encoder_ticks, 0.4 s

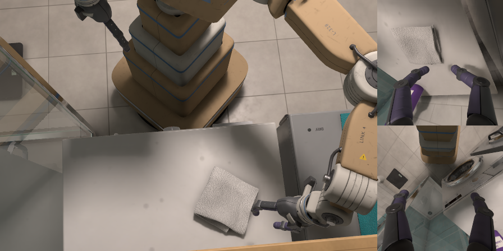R joints 122 -14 -92 90 -80 30 106, 283 26 1068, 0 0 -100, 0 100 0, 126, tips 0 -74 146, 0 74 147. L joints 117 82 -123 67 -68 23 1, 365 610 952, 33 -22 -92, -17 94 -29, 45, tips 0 31 146, 0 -31 147. Torso joints 523. Camera 495 472 1935, -18 -15 -97, -65 76 0
3434,1893,1005,3072,1134,2390,3251,126,0,-74,146,0,74,147,3378,2986,652,2815,1272,2309,2062,45,0,31,146,0,-31,147,523

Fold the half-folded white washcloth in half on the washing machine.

3434,1893,1005,3072,1134,2390,3251,126,0,-74,146,0,74,147,3385,2989,657,2827,1267,2279,2065,45,0,31,146,0,-31,146,523
